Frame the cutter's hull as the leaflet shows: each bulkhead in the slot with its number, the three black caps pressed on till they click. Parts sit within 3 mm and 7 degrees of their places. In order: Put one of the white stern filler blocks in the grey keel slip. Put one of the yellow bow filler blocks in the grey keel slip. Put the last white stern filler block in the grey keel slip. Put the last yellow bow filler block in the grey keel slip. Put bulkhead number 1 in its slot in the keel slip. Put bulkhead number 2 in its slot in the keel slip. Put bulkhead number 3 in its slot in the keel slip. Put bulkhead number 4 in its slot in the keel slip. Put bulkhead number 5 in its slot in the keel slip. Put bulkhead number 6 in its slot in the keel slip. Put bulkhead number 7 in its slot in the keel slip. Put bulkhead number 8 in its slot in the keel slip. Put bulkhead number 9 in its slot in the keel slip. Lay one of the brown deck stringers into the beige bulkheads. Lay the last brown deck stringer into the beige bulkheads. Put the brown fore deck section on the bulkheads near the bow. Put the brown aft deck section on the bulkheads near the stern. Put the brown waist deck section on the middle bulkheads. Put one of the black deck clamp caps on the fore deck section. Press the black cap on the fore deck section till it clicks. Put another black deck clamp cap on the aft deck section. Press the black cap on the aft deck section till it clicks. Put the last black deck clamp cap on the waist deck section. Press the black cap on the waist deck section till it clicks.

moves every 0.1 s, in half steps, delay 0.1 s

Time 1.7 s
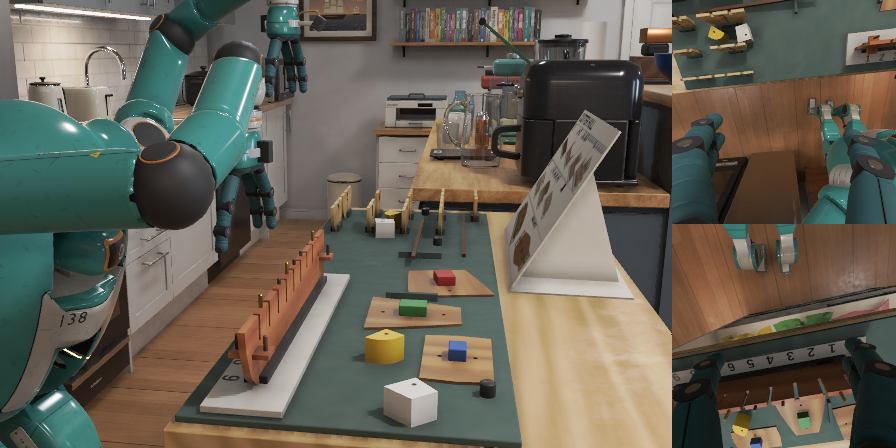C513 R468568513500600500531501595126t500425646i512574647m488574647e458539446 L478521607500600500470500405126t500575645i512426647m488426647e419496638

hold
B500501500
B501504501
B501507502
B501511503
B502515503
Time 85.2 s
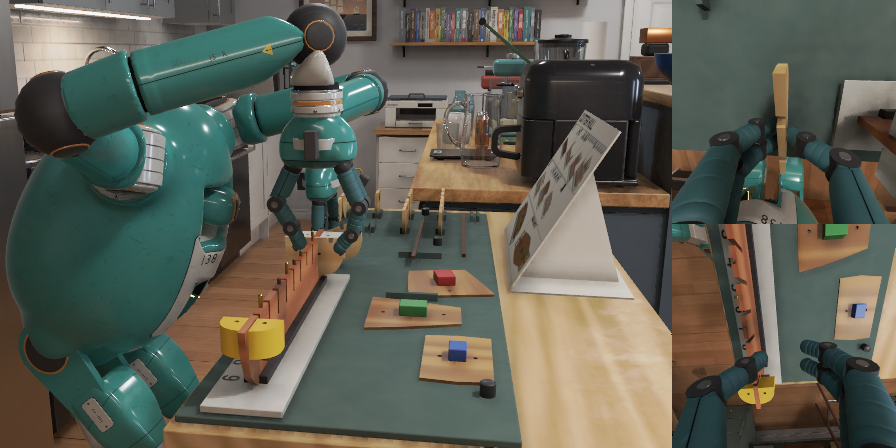C513 R497559465500600500599500483034t500474645i512525646m488525647e425521459 L497588566503600507481507402000t500509645i512491646m488492647e517524634

L500506500
hold
hold
Lt500488495i500509496m500511495
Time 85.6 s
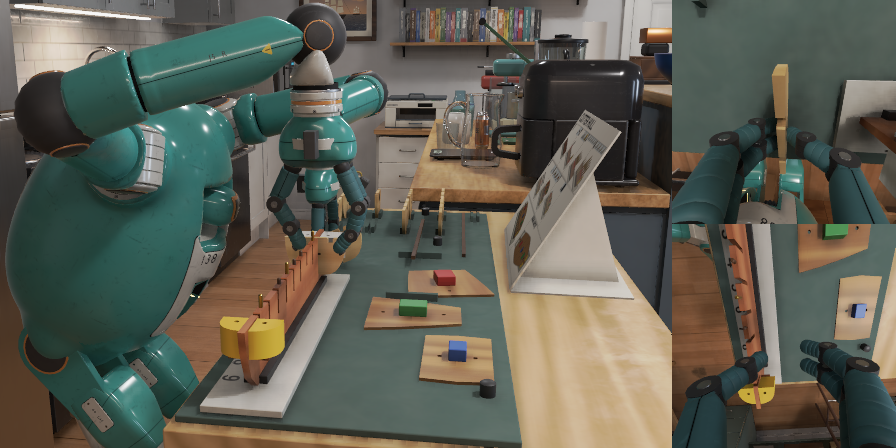C513 R497559465500600500599500483034t500474645i512525646m488525647e425521459 L497589566503600506480507402000t500509645i512491646m488492647e517525634

Lt500496499i500503499m500504499
Lt500501500i500499500m500499500
Lt500502500i500498500m500498500
Lt500503500i500497500m500497500
hold
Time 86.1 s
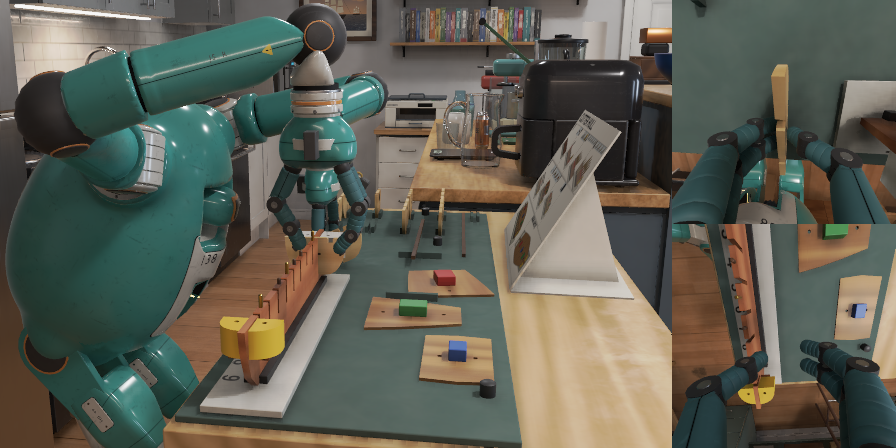C513 R497559465500600500599500483034t500474645i512525646m488525647e425521459 L497589566503600507481507402005t500511645i512489646m488490647e517525634

hold
Lm500498500
hold
Lt500501500
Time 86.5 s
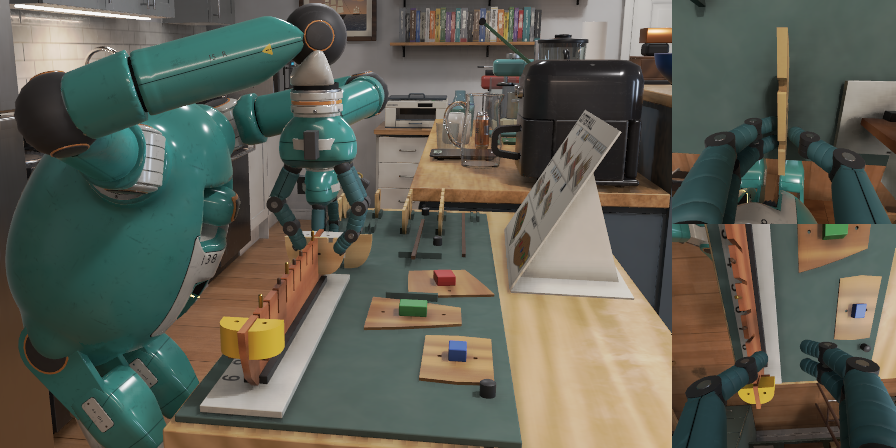C513 R497559465500600500599500483034t500474645i512525646m488525647e425521459 L497590566503600507481507402008t500513645i512487646m488488647e517525634

hold
hold
hold
hold
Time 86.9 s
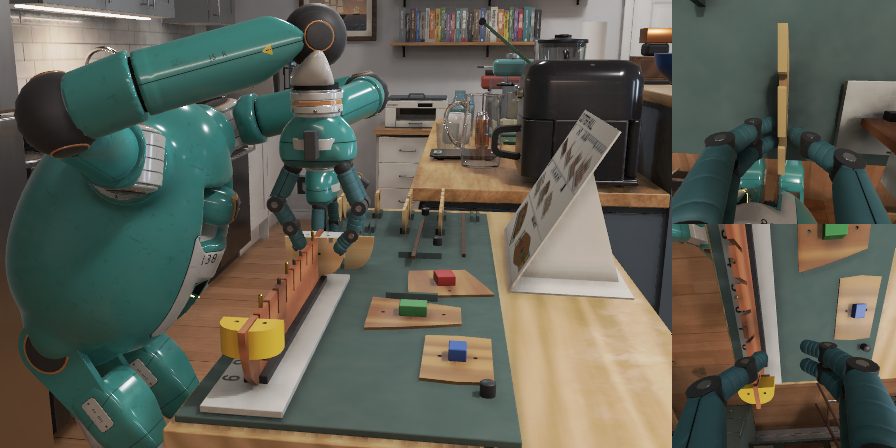C513 R497559465500600500599500483034t500474645i512525646m488525647e425521459 L497590566503600507481507402009t500514645i512487646m488487647e517525634

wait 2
L501494499500498500500
L504488499
L504482499500498500500e499486501
L503482500500496500500e497484506
L504484501499496501500e497488503
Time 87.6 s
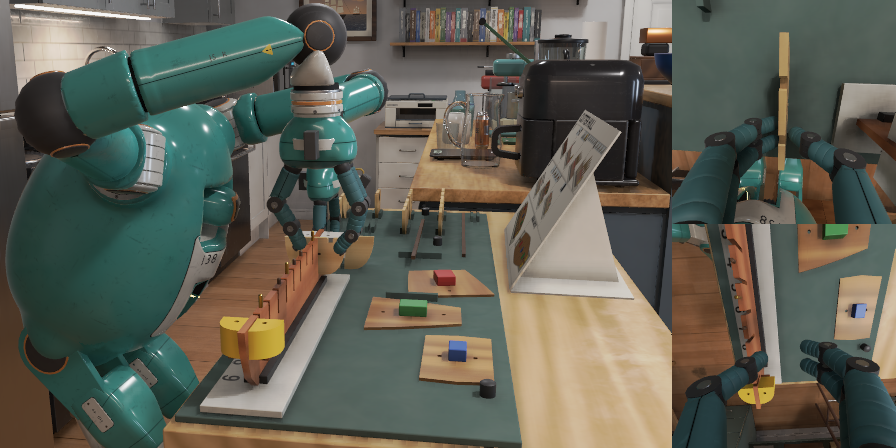C513 R497559465500600500599500483034t500474645i512525646m488525647e425521459 L497587566503600507482507402009t500514645i512487646m488487647e517524634

L506486500
L503492500
hold
hold
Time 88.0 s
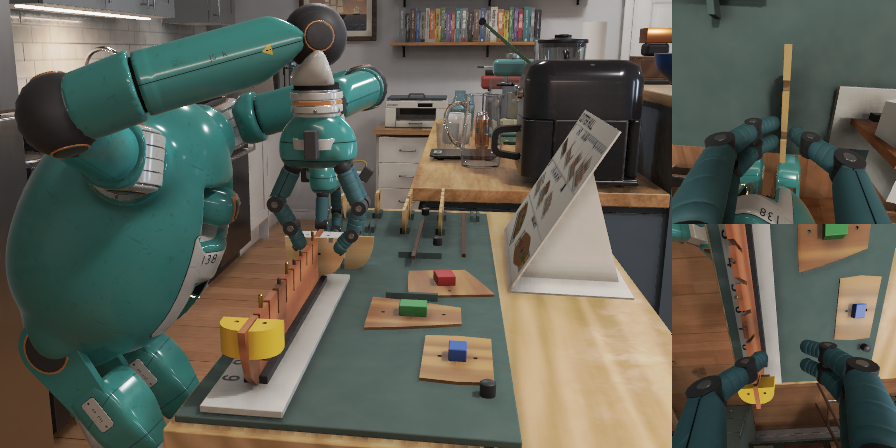C513 R497559465500600500599500483034t500474645i512525646m488525647e425521459 L498584566502600506484506402009t500514645i512487646m488487647e517522635

Lt500495500i500504500m500506499
L500500500
hold
Lt500501500m500501500
Lt500494497i500504498m500504498
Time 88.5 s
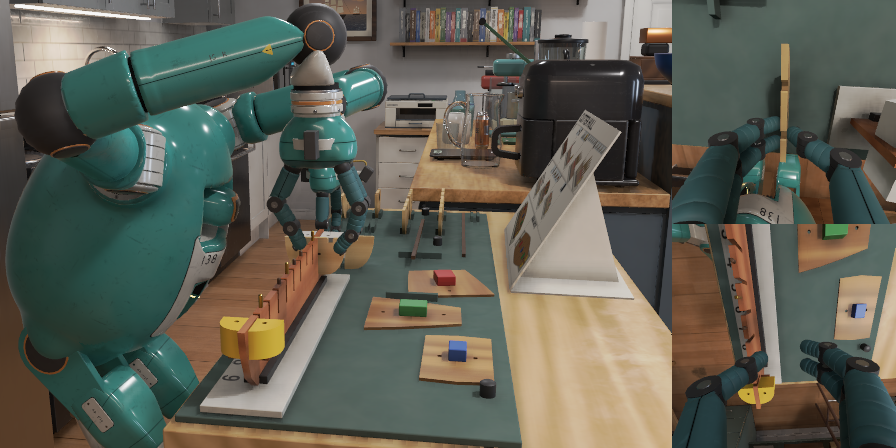C513 R497559465500600500599500483034t500474645i512525646m488525647e425521459 L498584566502600506484506402004t500511646i512490647m488491647e517522635

Lt500487494i500508496m500509496
Lt500482491i500512495m500513494
hold
hold
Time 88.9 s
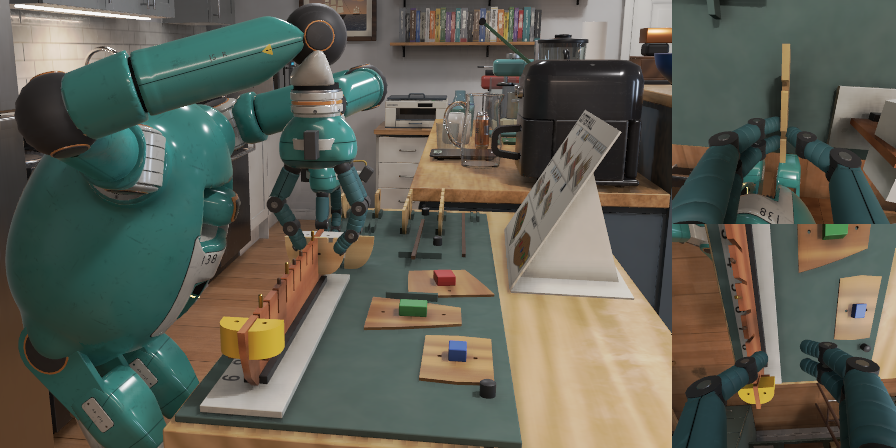C513 R497559465500600500599500483034t500474645i512525646m488525647e425521459 L498584566502600506484506402001t500509645i512491646m488491646e517522635

Li500512495
L499490499t500485493
L499474499500502500500
L497450489500504500500
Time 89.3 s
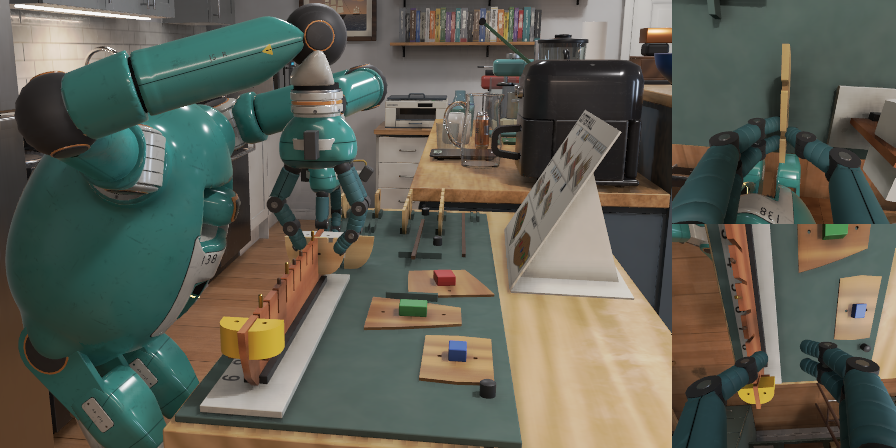C513 R497559465500600500599500483034t500474645i512525646m488525647e425521459 L498584566502600506484506402001t500509645i512491646m488491646e516521635

L493426470500504500500
L487416452
L483416439
L479428429
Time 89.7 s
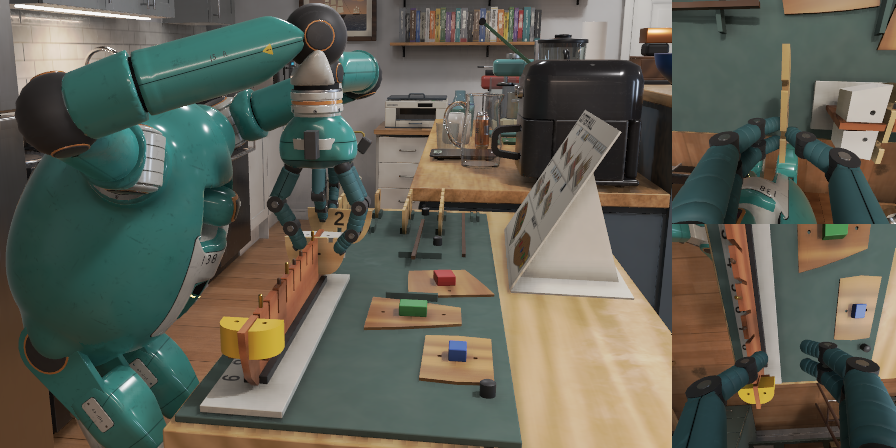C513 R497559465500600500599500483034t500474645i512525646m488525647e425521459 L497569560502600506481506402001t500509645i512491646m488491646e513514629

L477444425500498500500
L480462433
L488480453
L489490460
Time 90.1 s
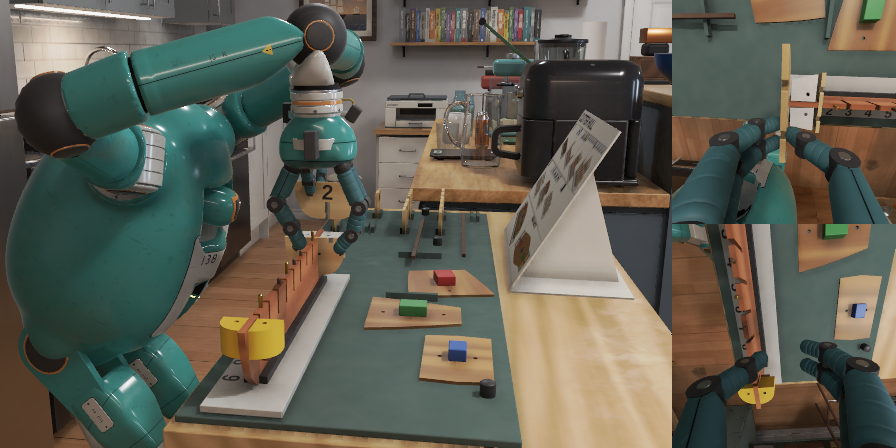C513 R497559465500600500599500483034t500474645i512525646m488525647e425521459 L492556544502600507482507402001t500509645i512491646m488491646e503508614

L487490452499498499500
L483490442
L484494443
L487498452
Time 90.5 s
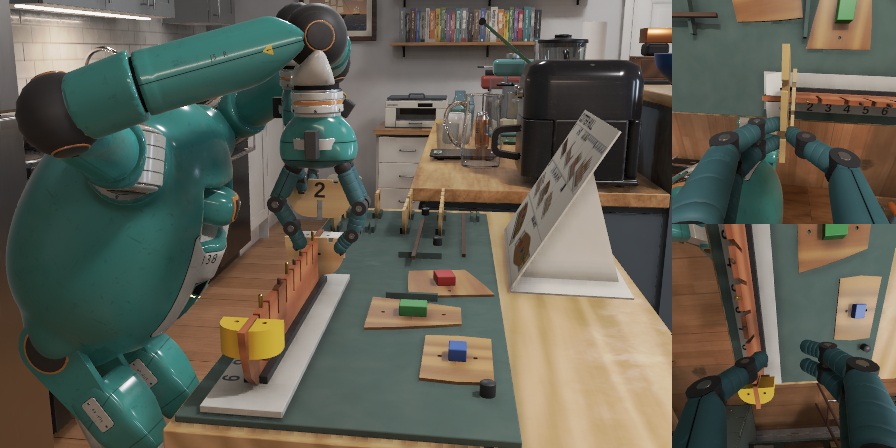C513 R497559465500600500599500483034t500474645i512525646m488525647e425521459 L489554534503600506483507402001t500509645i512491646m488491646e496508604

L489500460500498500500
L492506469
L495512477
L496518484
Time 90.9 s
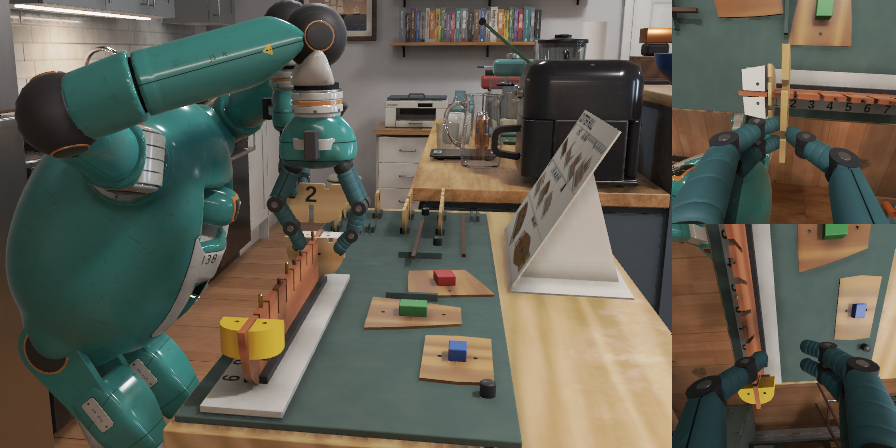C513 R497559465500600500599500483034t500474645i512525646m488525647e425521459 L486554525502600507484507402001t500509645i512491646m488491646e488510595

L499528490
L500526494
L499514499
hold
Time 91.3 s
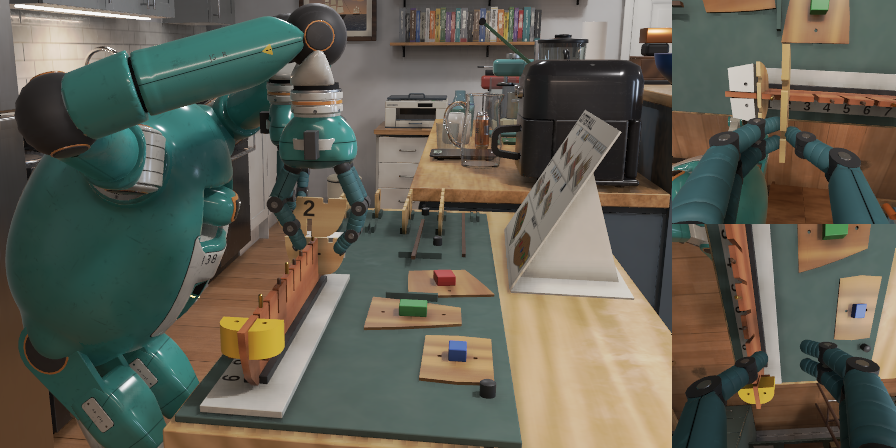C513 R497559465500600500599500483034t500474645i512525646m488525647e425521459 L486559522503600507484507402001t500509645i512491646m488491646e487512593

hold
hold
L500502500500502497500
L500504500502504493500
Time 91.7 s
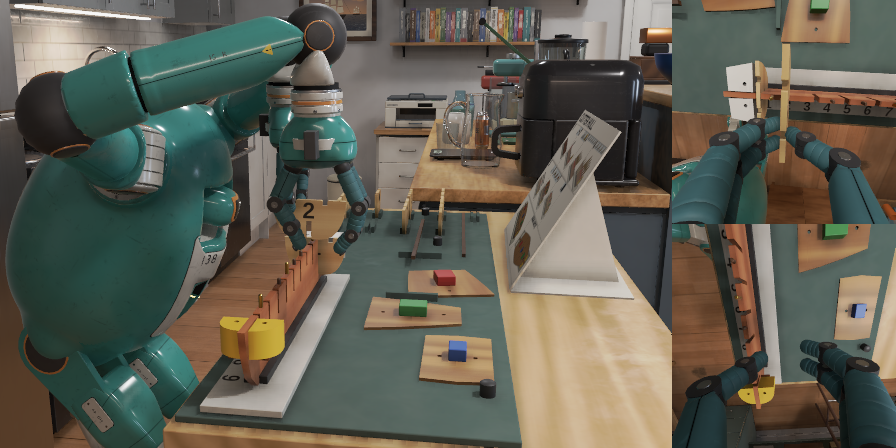C513 R497559465500600500599500483034t500474645i512525646m488525647e425521459 L486560523503600506484507402001t500509645i512491646m488491646e487512593

L500504500
L499506499
L501506499
L500506500
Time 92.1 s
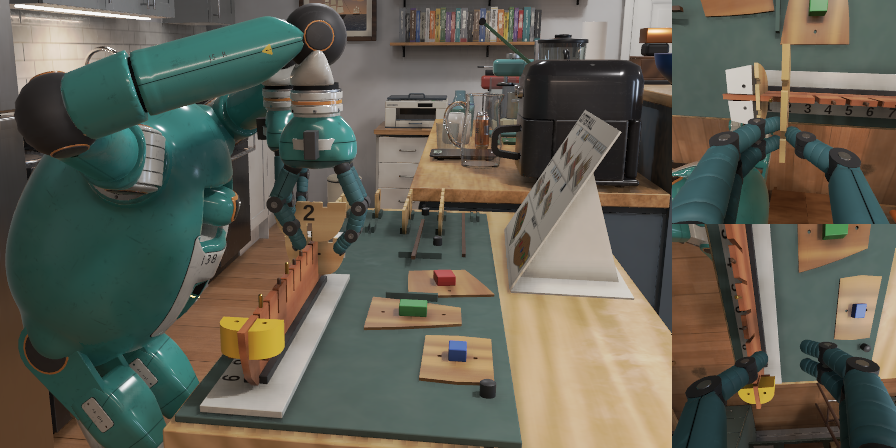C513 R497559465500600500599500483034t500474645i512525646m488525647e425521459 L486561522506600507483508402001t500509645i512491646m488491646e487512593

L500508500
L500510500
L500516500
L500522500
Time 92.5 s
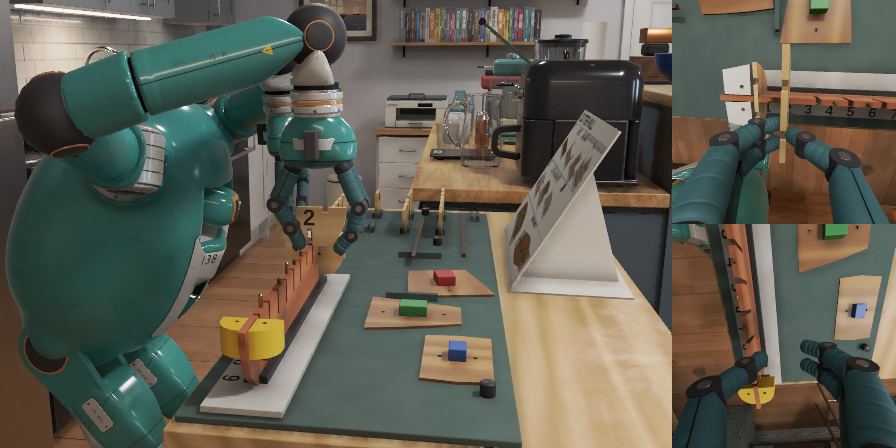C513 R497559465500600500599500483034t500474645i512525646m488525647e425521459 L486563522506600507483508402001t500509645i512491646m488491646e487513593

L500524500
L500522500
L500514500
hold
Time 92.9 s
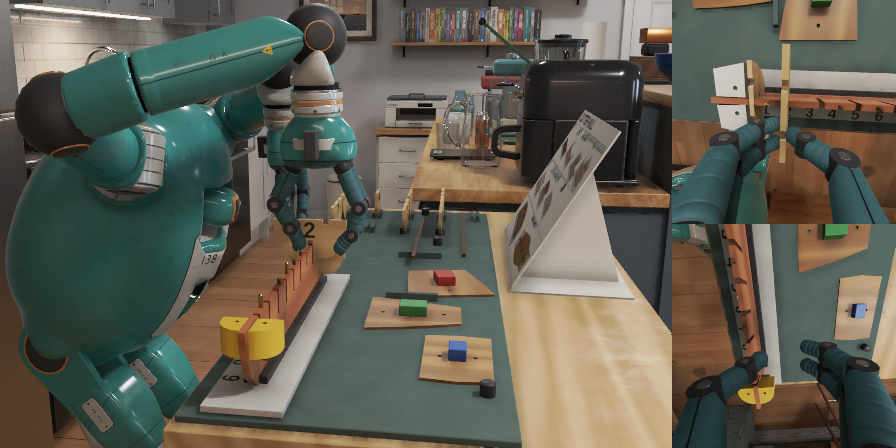C513 R497559465500600500599500483034t500474645i512525646m488525647e425521459 L486568523506600507483508402001t500509645i512491646m488491646e489515593

L500500500
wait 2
L500504500501500501500
L500510500501500504500
L500512500
L500514500
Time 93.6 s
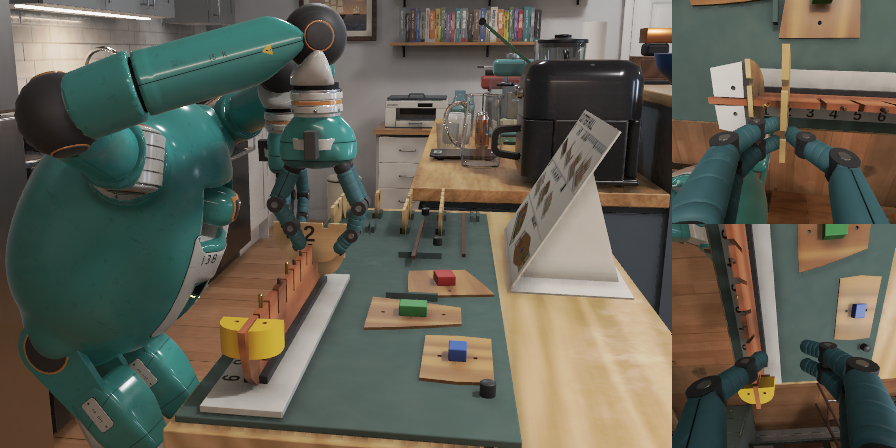C513 R497559465500600500599500483034t500474645i512525646m488525647e425521459 L486569523504600508482508402001t500509645i512491646m488491646e489517593

L500518500
L500522500
L503524500
L503522500
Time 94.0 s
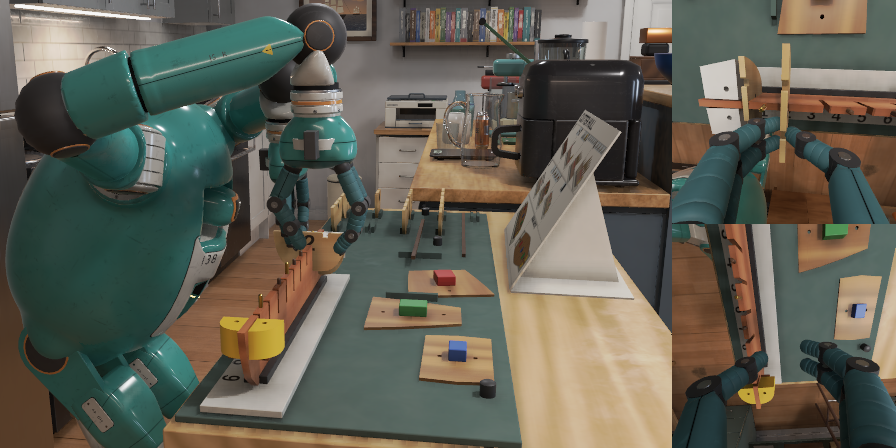C513 R497559465500600500599500483034t500474645i512525646m488525647e425521459 L486573523504600508482508402001t500509645i512491646m488491646e490519593

L500518500
L500512500
L500506500
hold
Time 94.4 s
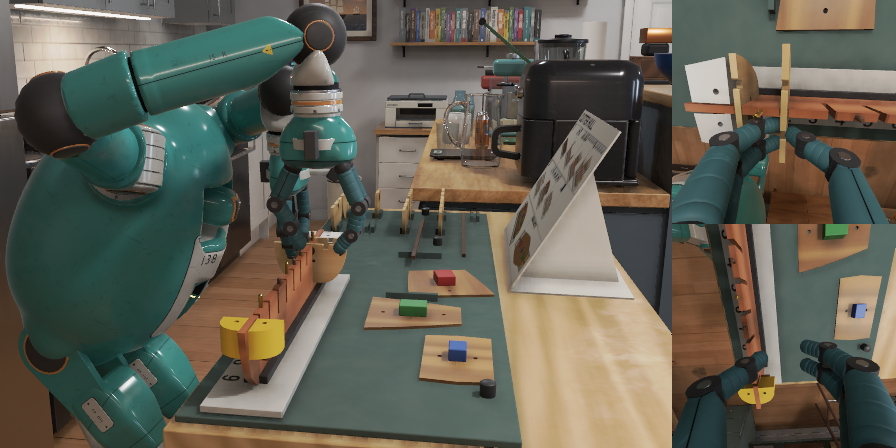C513 R497559465500600500599500483034t500474645i512525646m488525647e425521459 L486577523504600508482508402001t500509645i512491646m488491646e491521593

hold
Lt500489495i500509496m500510496
Lt500496499i500503499m500504499
Lt500501500i500499500m500499500
Lt500502500i500498500m500498500
Lt500503500i500497500m500497500
Lt500504500i500496500m500496500
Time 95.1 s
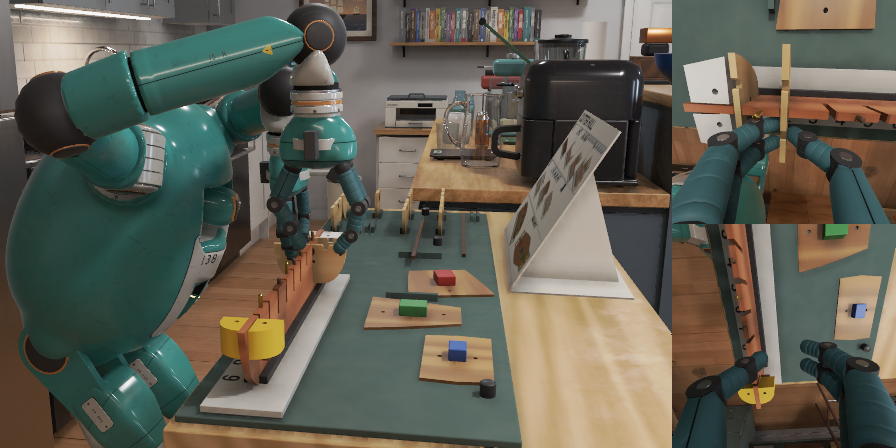C513 R497559465500600500599500483034t500474645i512525646m488525647e425521459 L486577523504600508482508402005t500511645i512489646m488490647e491521593

Lt500506500i500494500m500494500
Li500496500
L500500500i500497500
hold
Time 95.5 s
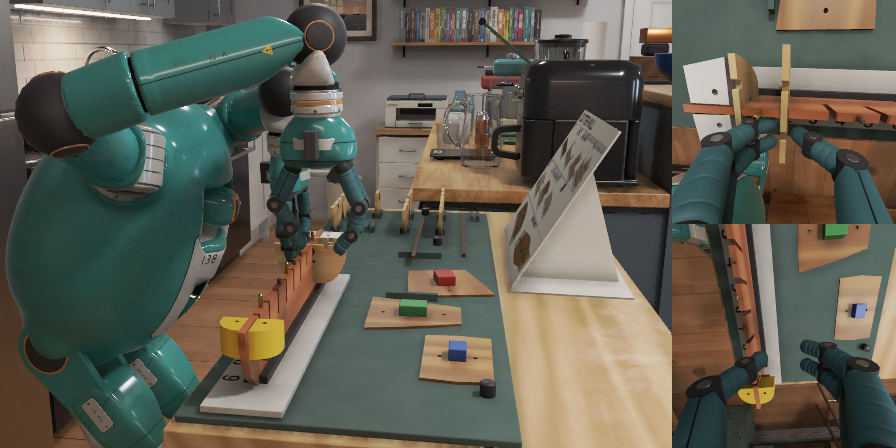C513 R497559465500600500599500483034t500474645i512525646m488525647e425521459 L486577523504600508482508402015t500517645i512484646m488484647e491521593

L500498500t500501500
L500484500
L501466501
L504442510500498500500
L508428523500492500500
